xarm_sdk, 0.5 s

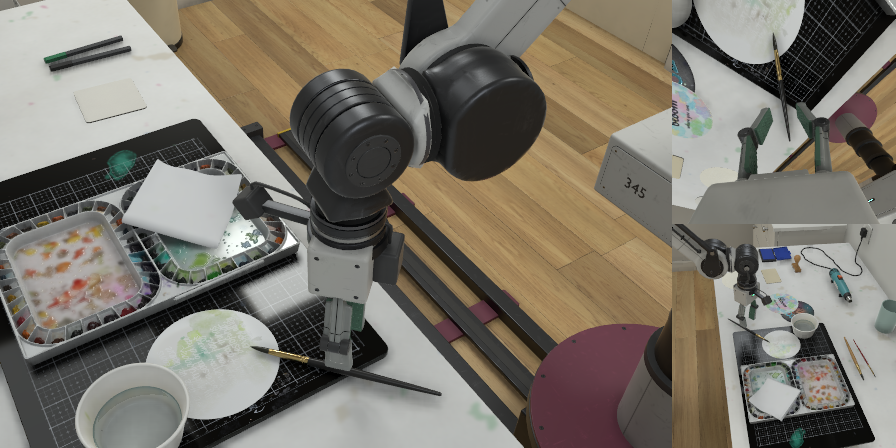R 645 -77 63, 0 0 -100, -72 -69 0, 38. Camera 895 299 644, -39 -61 -69, -85 53 1
arm.set_servo_cartesian([644.6, -77.1, 62.7, 179.9, 0.0, -46.3])
arm.set_gripper_position(256)

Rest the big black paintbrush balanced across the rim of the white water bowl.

arm.set_servo_cartesian([645.1, -74.8, 54.3, 180.0, 0.1, -48.0])
